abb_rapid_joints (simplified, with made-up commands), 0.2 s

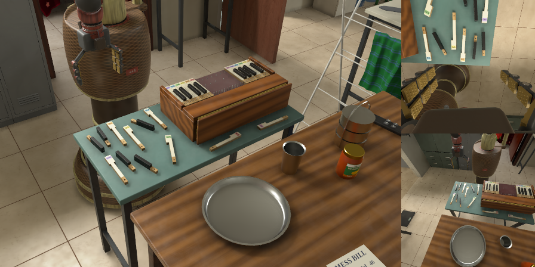R joints 34 7 28 108 0 37 -34, 425 -260 243, 0 0 -100, 0 -100 0, 132. Torso joints 255. Base. Camera 1524 -771 975, -57 52 -64, 64 76 4
MoveAbsJ [33.7,7.1,27.8,108.4,0.2,36.7,-33.8], v10, fine, tool0;
g_MoveTo 132.0;
Set_torso [255.0];
Set_base [0.0,0.0,0.0];

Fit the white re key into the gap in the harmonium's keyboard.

Set_base [7.0,31.4,-2.1];
